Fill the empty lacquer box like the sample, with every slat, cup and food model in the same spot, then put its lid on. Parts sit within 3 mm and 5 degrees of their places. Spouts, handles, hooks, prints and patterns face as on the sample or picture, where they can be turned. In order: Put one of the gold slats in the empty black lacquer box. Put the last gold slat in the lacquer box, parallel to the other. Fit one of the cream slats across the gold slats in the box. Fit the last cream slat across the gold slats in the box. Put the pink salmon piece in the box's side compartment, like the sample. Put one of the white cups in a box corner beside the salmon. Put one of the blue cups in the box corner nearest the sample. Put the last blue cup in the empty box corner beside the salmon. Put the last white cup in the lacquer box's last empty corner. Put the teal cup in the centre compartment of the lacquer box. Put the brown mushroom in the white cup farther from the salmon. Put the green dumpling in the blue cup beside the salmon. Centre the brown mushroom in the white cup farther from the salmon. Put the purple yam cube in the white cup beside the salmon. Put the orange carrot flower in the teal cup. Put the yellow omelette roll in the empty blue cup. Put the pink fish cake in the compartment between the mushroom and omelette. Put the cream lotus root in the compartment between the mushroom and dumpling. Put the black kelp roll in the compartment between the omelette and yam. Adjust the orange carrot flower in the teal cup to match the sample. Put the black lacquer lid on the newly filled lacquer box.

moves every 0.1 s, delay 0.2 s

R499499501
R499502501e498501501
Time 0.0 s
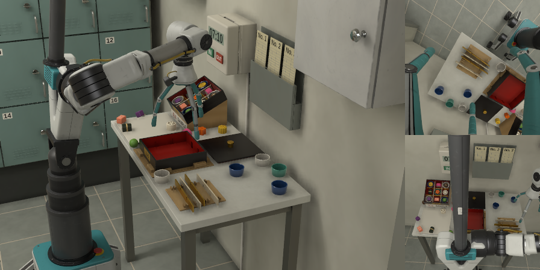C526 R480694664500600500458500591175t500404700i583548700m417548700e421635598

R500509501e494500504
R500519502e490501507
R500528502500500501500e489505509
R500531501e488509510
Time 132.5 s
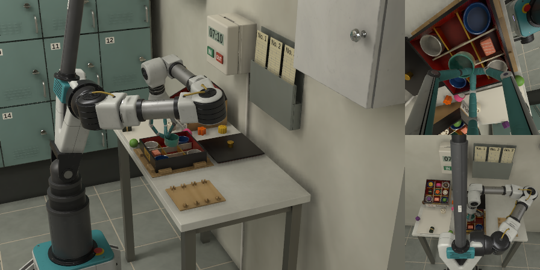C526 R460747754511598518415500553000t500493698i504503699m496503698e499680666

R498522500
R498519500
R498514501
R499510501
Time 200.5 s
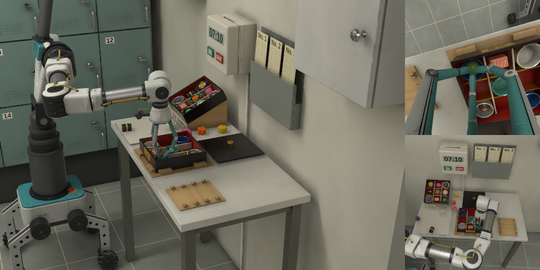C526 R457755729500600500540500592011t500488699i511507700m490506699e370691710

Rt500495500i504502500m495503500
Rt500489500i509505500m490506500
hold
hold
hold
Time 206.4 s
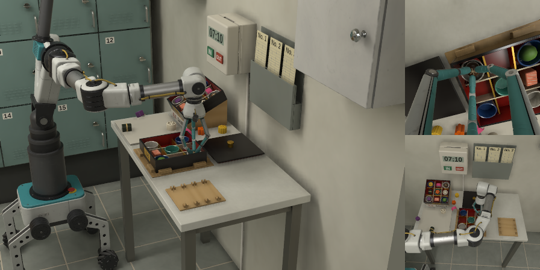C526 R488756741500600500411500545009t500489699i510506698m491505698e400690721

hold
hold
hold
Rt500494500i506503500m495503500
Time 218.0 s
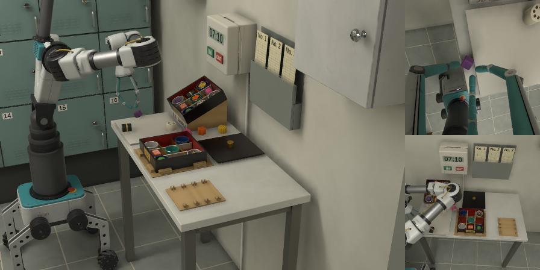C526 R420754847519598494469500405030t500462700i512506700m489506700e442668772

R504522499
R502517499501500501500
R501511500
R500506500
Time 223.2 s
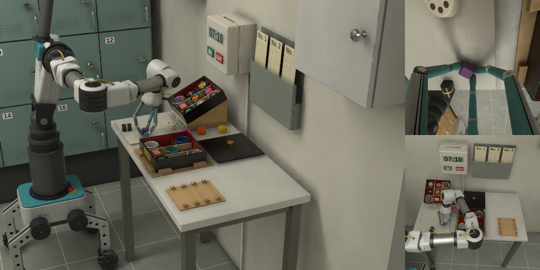C526 R435762797475596509470501405020t500468700i508505699m493505699e398691719

hold
Rt500494500i504502500m497502499
hold
Rt500494500
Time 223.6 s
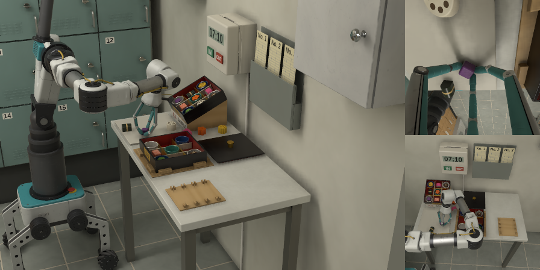C526 R435762797475596509470501405020t500468700i509505699m493505699e398691719

Rt500495500i501501500m497501501
Rt500499500i499500500
hold
hold
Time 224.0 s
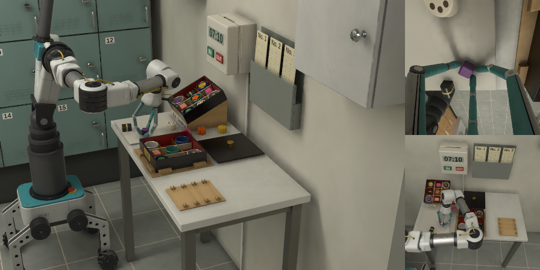C526 R435762797475596509470501405031t500460700i512507699m489507699e398691719

Rt500501500
hold
Rm500499501
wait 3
R499495500
R500490500
R501483500
R501477500500499499500
R501475502501494497500
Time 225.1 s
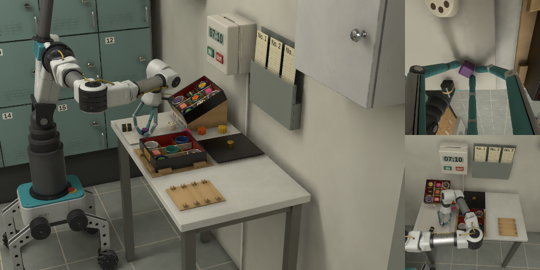C526 R435762797475596509470501405030t500462700i511507699m489506700e398691719

R499475503501487494500
R498477505502477491500
R497480506502469488500
R497482507502464487500
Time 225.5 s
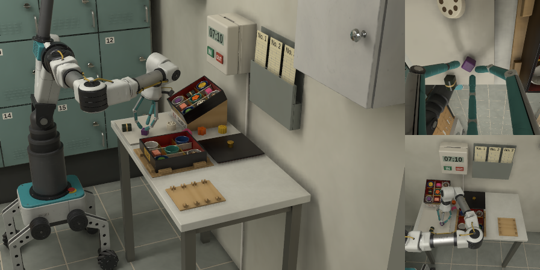C526 R436755797477597509475503403030t500462700i511507699m489506700e398690719

R496484507501462487500
R496484507499462487500
R495485507498463488500
R496490506498471491500
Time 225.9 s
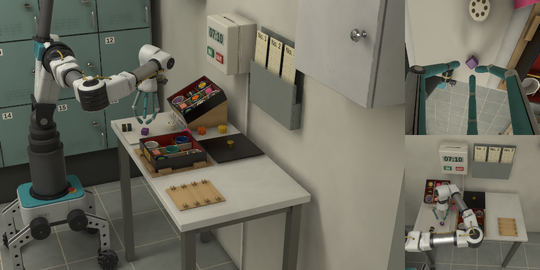C526 R436749798490599504517506402030t500462700i511507699m489506700e399689720

R497496505499481494500
R498500504499490497500
hold
hold
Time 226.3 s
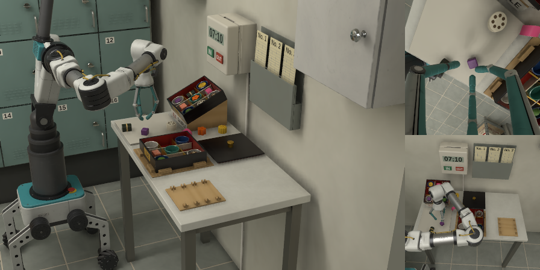C526 R436746800499600500546501411030t500462700i511507699m489506700e400688720

hold
hold
Rt500514500i510506500m490506500
hold
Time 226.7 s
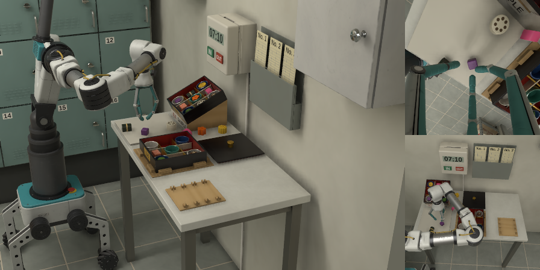C526 R436746800500600500548500412030t500462700i511507699m489506700e400688720

hold
hold
hold
hold
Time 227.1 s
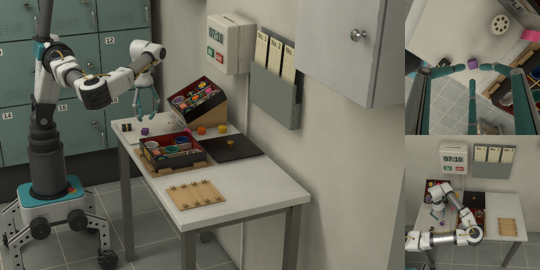C526 R436746800500600500548500412036t500476700i521512699m479512700e400688720

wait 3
R499503500t500499500i501500500m499501500
R499508500
R499517500
R499524500500501499500
R499525500
R498522500
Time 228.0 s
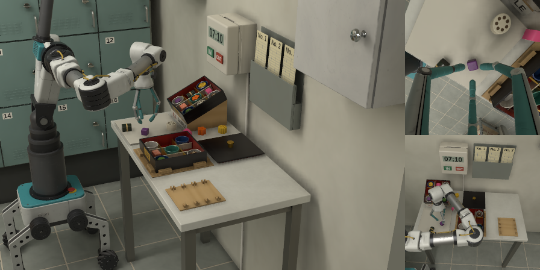C526 R436750800500600500548500412038t500475700i522512700m478513700e400689720

R499517500
R498512500
hold
hold
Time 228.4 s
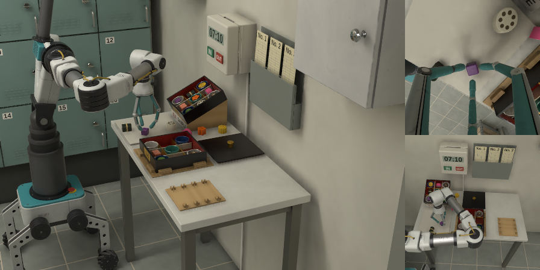C526 R436758800500600500547500412038t500475700i522512700m478513700e398690719

R499500501
hold
hold
hold
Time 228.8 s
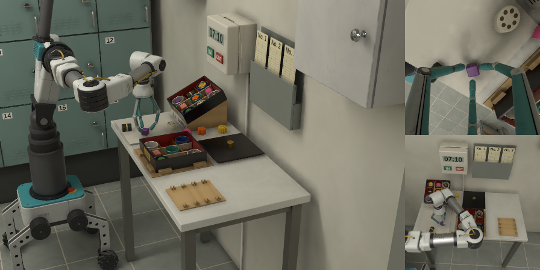C526 R436759800501600500547500412038t500475700i522512700m478513700e398690719

Rt500503500i497499500m504498500
Rt500506500i495498500m505497500
Rm505497500
Rt500501500i500499500m505497500
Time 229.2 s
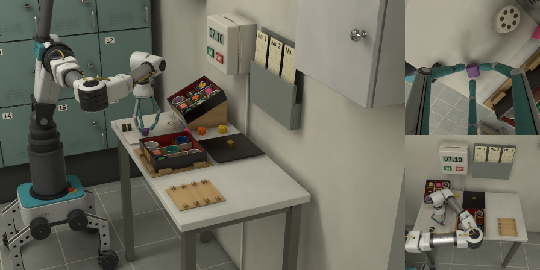C526 R436759800501600500547500412034t500477700i520512700m480512700e398690719

Rt500504498i495496498m506496497
Rt500509497i489493496m511494496
Rm509495496
Rt500506499i490494497m505497499
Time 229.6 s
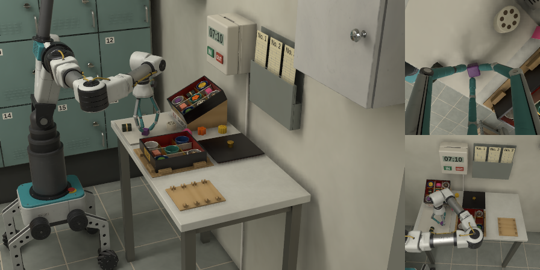C526 R436759800501600500547500412027t500480699i519511699m485509699e398690719

Ri493495498m505497498
Rt500505499i492494498m506496498
Rt500506498i491494497m507495498
Rt500508498i489493497m509495497
Ri488492496m510494497
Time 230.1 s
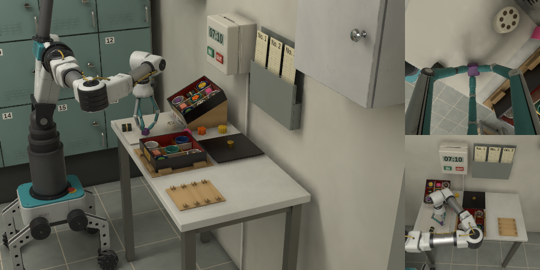C526 R436758800501600500547500412021t500483698i516510698m487507698e398690719

hold
R499498500
R499495500
R499489500
R499482497500499500500t500506498i491493497m507498498
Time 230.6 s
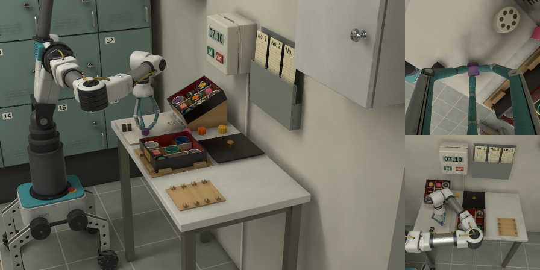C526 R436758800501600500547500412019t500484698i516510699m488506698e398690719

R502474486500493500500t500504499i494494498m502500499
R506468471500486500500
R510469453500477500500
R513473441500470500500t500505498i496493498
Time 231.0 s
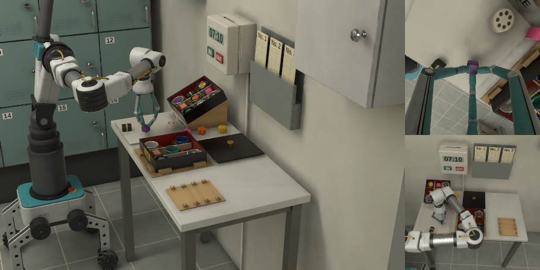C526 R437751796500600500553500415014t500483699i512512698m494504696e395690718

R515480433500466500500e456512483
R515485431499465500500t500506498i494492497m501499499e459513486
R515493433499467500500t500507498i493491497m503498499e464513489
R513501440499471500500t500508498i492491497m504498499
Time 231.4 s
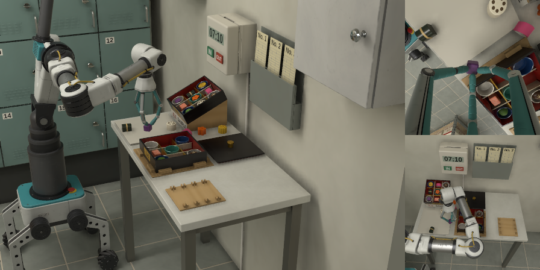C526 R441744779500600501575500434015t500483698i512512698m493504696e385692714

R509509457499480500500i492491496
R504513476
R501511491
hold
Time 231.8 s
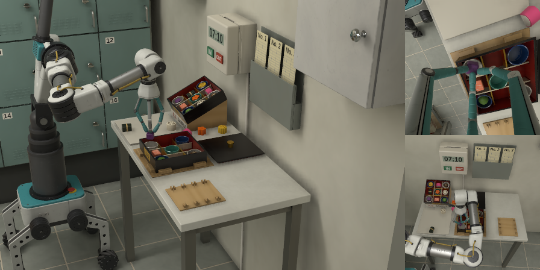C526 R445745761500600501591500458011t500483698i510513698m497502695e375695711

hold
hold
R499499501
hold
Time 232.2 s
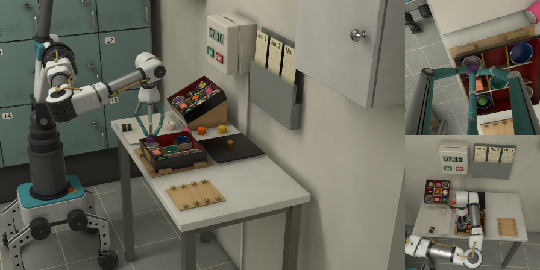C526 R445748760500600500592500460011t500483698i509513697m497502695e373695711

R499499501500498500500
R500501501500491500500
R500503500500482500500
R501505500499473500500
R501506499499467500500
R500507500499466500500e500502500
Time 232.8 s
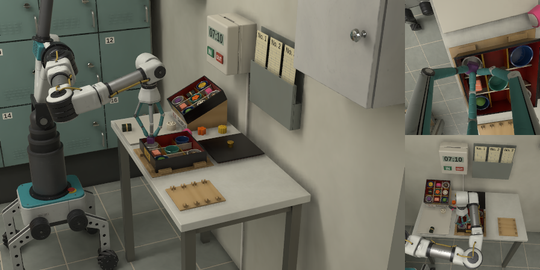C526 R445749760500600500596500471011t500483698i509513697m497502695e373695711

R500508500499469501500
R499511500499479500500
R499513500500488500500
R499513500
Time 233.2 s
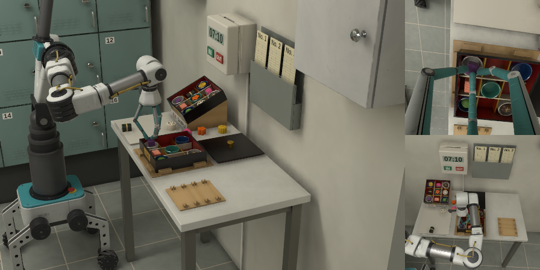C526 R446751759500600499600500502011t500483698i509513697m497502695e373695711

R499510500
hold
hold
hold
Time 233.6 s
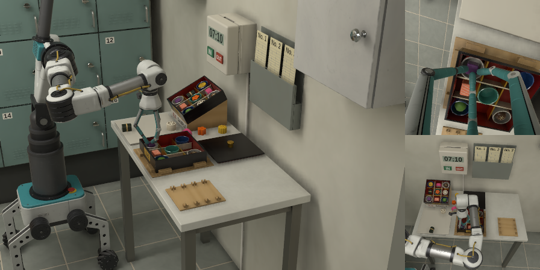C526 R446756759500600499599500513011t500483698i509513697m497502695e372695710

hold
Rt500507498i496492498m498501500
R498498501t500502499i501495500m493504502
Rt500497501i507498502m487507504
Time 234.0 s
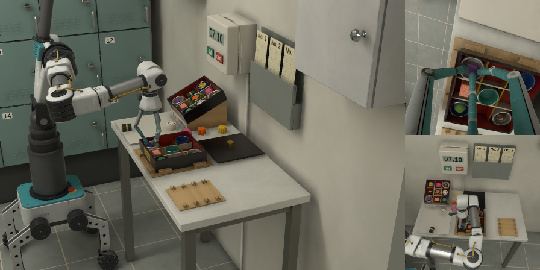C526 R446756759500600499599500513011t500483698i509513697m497502695e372695710

Rt500495501i509499502m487507504
R499498501i508500501
Rm496502501
Ri501500500
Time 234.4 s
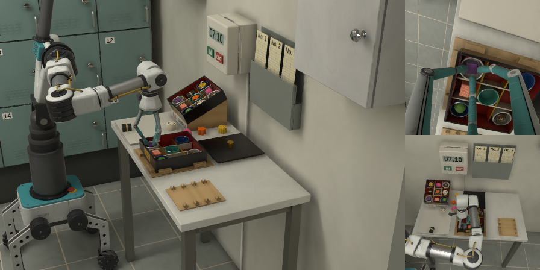C526 R446756759500600499599500513026t500479699i516511699m484509699e372695710

hold
R499498500m498501500
R499495500m498502500
R499491500500501500500
R498488501500504500500m500500501
